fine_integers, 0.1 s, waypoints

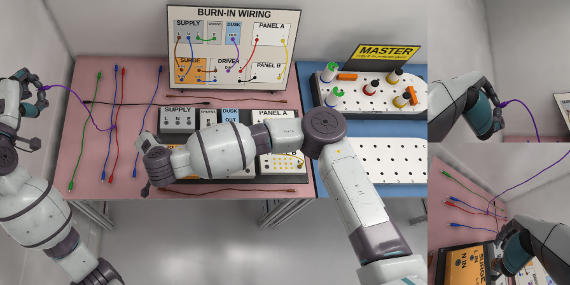R 669 178 170, 24 -41 -88, 86 51 0, 33, tips 21 31 153, 34 84 155, 9 84 155. L 816 461 418, 61 -43 -67, -78 -14 -61, 0, tips 24 -45 133, 27 -70 135, 9 -56 79. Base. Camera 216 198 1201, 38 -18 -91, -28 -96 7
66916,17834,17042,13300,23414,-3418,3268,2127,3132,15336,3399,8433,15462,910,8447,15484,81581,46081,41807,-19311,19559,-11997,0,2435,-4517,13283,2721,-6965,13489,890,-5556,7899,0,0,0

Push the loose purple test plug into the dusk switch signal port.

67952,21352,15890,13093,23269,-3410,3263,2146,3106,15334,3396,8448,15460,907,8462,15481,83071,42446,42522,-18743,20005,-12339,65,2639,-5584,12837,2929,-5905,12873,892,-5565,7901,-3,18,-2
